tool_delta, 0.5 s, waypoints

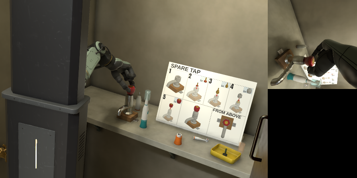R 48 595 1560, 61 76 -22, 37 -3 93, 27, tips 16 26 147, 20 90 150, 8 54 76, -13 52 67. Camera 758, 4 36 93, 99 -11 0

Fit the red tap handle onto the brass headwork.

R502507442499500497525t503483501i499517500m500498513r500497512
